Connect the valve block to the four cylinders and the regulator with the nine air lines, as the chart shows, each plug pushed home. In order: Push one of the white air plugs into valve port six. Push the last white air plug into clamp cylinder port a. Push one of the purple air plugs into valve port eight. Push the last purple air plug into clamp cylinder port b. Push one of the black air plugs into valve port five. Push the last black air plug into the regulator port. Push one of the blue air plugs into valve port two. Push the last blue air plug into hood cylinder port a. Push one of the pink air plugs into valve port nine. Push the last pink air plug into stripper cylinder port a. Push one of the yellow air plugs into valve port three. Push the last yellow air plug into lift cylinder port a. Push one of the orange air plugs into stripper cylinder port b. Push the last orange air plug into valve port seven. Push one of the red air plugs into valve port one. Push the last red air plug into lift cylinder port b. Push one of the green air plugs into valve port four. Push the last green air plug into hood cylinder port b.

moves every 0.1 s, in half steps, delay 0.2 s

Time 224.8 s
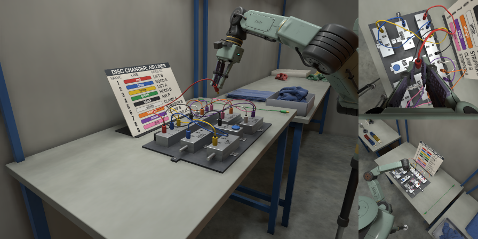C518 R540536467459590483445490583014e599503396

R536538389462504537500e561534425
R518562416469504528500e535548440
R498580453482502517500
R487582483492500507500
R487572495497500503500
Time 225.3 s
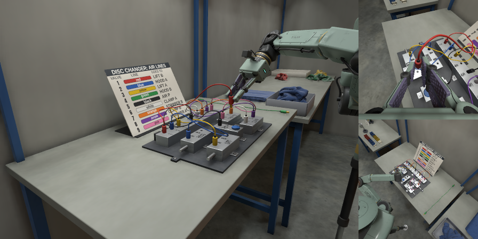C518 R546550442436566461449500586014e613509380

R488552499
R492534498
R496520499
hold
hold
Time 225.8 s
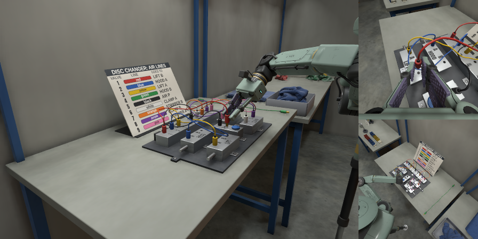C518 R544560442435565461449500586014e610513380

hold
hold
R507516506
R512532509
R509538508
R503532503
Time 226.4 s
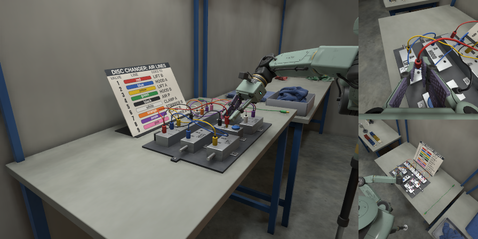C518 R545563443435565461449500586014e608514380

R502520500500500500500
R498512500
R485504493
R473500484
R466500476
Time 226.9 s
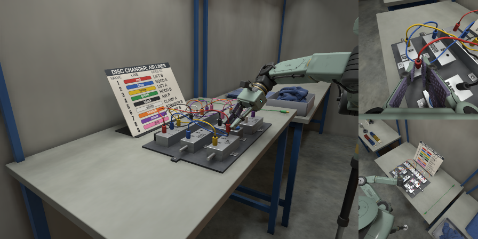C518 R544568443435565461449500586014e607515380

R468500479
R493498494
R520496512
R531496519
R525496516
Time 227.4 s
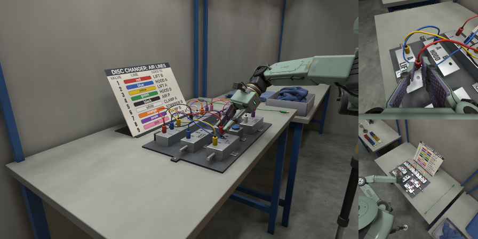C518 R540568440435565461449500586014e608516379

R514498509
R505500503
hold
hold
hold
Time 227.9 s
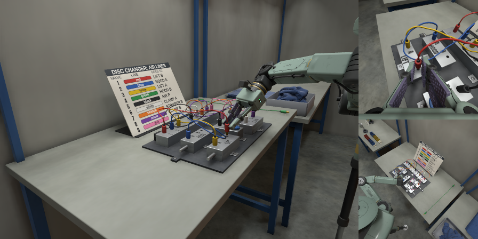C518 R544568442435565461449500586014e607515380

R500502500
R502504502
R502506502
R500510500
R500514500
R500516500
R500518502
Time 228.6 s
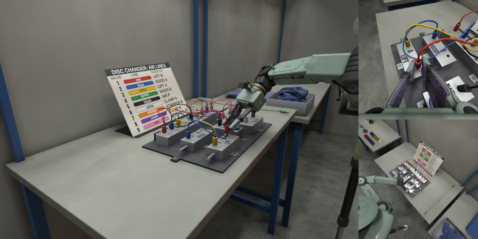C518 R544569442435565461448501586014e607516380

R500522500
R500518500509500488500
R498516500516500475500
R496514499519500467500
R498514500519502469500
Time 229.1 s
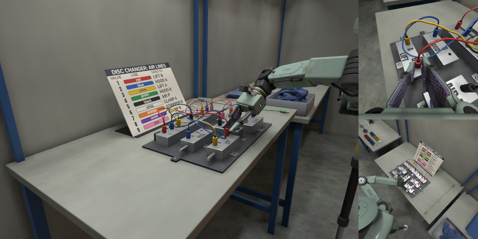C518 R544571442439571463448500586014e607518379

R498514500519502467500
R498516500519502469500
R498520500513500478500
R498522500
hold
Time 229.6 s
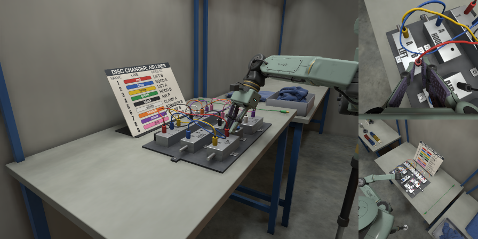C518 R544571442457586474449500586015e608523376

R498522500
hold
hold
R498512500
R500506500
R502502500
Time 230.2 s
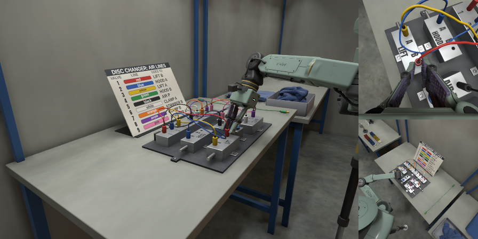C518 R544572442458587474449500586014e608523376

R502500500502500498510
R502500500500500498509
hold
hold
R500496502
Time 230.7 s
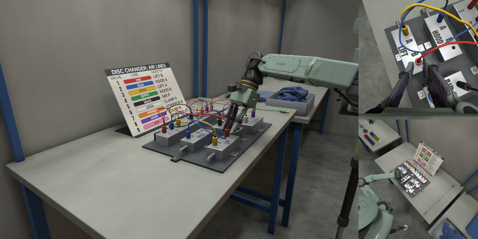C518 R544572442459588475449501586024e608523376

R507478506
R516456510502502500500
R520432512500508500500
R515414515500516498500
R501408516503536495500
